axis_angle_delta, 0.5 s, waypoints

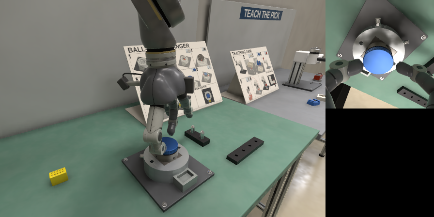R 487 -23 88, -7 -3 -100, 54 -84 -1, 54, tips 0 -40 162, 30 125 157, 0 38 165, -30 124 157. Base. Camera 213 205 337, 71 -56 -43, -62 -79 1

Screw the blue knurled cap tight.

position: 0.0 0.1 0.0; rotation: 0.02 -0.01 1.00 60.5; gripper: 5.4; thumb: 0.0 0.0 0.0; index: 0.0 0.0 0.0; middle: 0.0 0.0 0.0; ring: 0.0 0.0 0.0
base: 0.0 0.0 0.0
